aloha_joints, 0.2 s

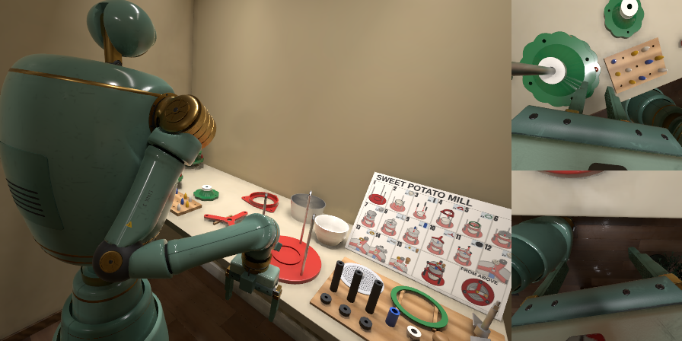R joints -30 -8 62 133 161 133 82, 60 -450 0, 0 0 -100, 0 -100 0, 110. L joints 54 58 -58 132 94 -97 48, 396 192 142, 22 -25 -94, -74 -67 0, 32. Torso joints 336. Base. Camera -387 -610 508, 87 37 -32, 42 -90 11
[0.942, 1.016, -1.011, 2.311, 1.635, -1.700, 0.840, 0.29, -0.528, -0.138, 1.078, 2.320, 2.810, 2.316, 1.429, 1.00, 0.336, 0.000, 0.000, 0.000]

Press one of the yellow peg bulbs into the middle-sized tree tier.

[1.004, 0.841, -1.154, 2.233, 1.680, -1.881, 0.925, 0.23, -0.527, -0.137, 1.079, 2.319, 2.811, 2.316, 1.429, 1.00, 0.336, 0.000, 0.000, 0.000]
